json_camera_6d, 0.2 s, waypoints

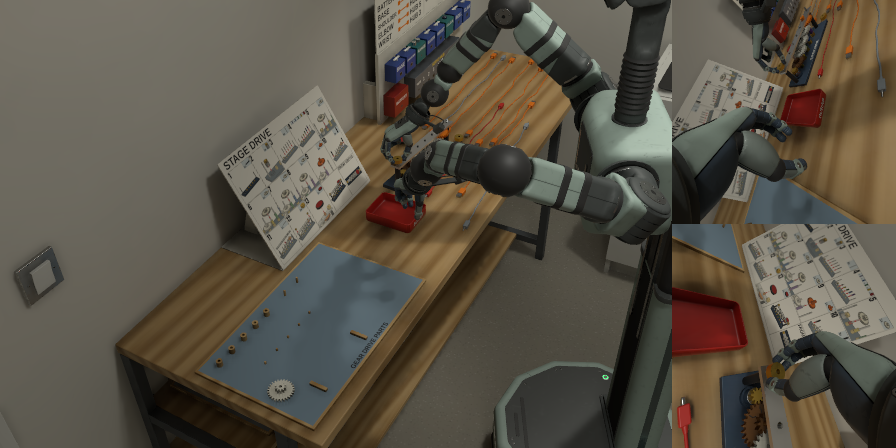R 163 -174 1992, 6 79 62, -100 9 -1, 18, tips 12 24 104, 21 54 105, 5 54 105, -8 36 47. L 177 -34 1757, 6 79 61, 36 56 -75, 36, tips 13 -15 104, 20 -63 105, 6 -64 105, -9 -34 56. Base. Camera 1203, -7 -79 -62
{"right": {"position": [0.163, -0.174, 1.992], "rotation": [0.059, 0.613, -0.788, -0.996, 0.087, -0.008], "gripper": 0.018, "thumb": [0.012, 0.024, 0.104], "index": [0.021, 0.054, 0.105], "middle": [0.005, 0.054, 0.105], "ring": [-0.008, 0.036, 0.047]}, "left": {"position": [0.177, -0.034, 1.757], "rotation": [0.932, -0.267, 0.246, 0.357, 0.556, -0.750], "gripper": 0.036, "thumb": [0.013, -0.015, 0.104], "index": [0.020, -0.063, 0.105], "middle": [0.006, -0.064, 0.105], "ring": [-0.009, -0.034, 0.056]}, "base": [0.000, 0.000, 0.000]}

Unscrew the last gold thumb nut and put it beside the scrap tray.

{"right": {"position": [0.163, -0.174, 1.992], "rotation": [0.809, 0.314, -0.497, -0.583, 0.531, -0.615], "gripper": 0.003, "thumb": [0.012, 0.040, 0.099], "index": [0.018, 0.042, 0.101], "middle": [0.004, 0.046, 0.102], "ring": [-0.008, 0.035, 0.048]}, "left": {"position": [0.177, -0.034, 1.756], "rotation": [0.928, -0.275, 0.251, 0.366, 0.552, -0.749], "gripper": 0.036, "thumb": [0.013, -0.015, 0.104], "index": [0.020, -0.064, 0.105], "middle": [0.006, -0.063, 0.105], "ring": [-0.009, -0.034, 0.055]}, "base": [0.000, 0.000, 0.000]}
